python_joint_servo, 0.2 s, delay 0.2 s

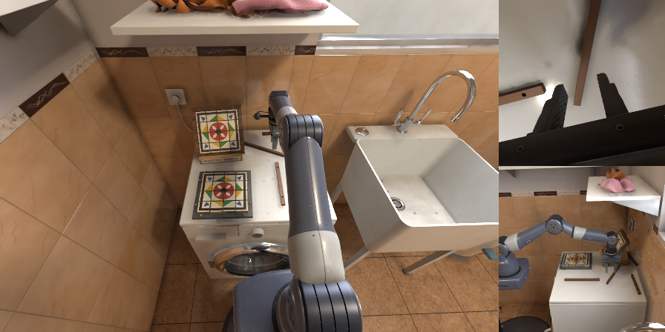R joints 4 72 29 0 79 -90, 720 -49 67, 0 0 -100, 100 -8 0, 40. Torso joints 538. Base. Camera 20 145 711, 66 -7 -75, -11 -99 0
arm.servo_j([0.074, 1.254, 0.511, -0.003, 1.378, -1.568])
arm.gripper.move(0.040)
torso.move(0.538)
base.move(0.000, 0.000, 0.000)

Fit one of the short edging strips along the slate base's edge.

arm.servo_j([0.088, 1.234, 0.552, -0.004, 1.354, -1.162])
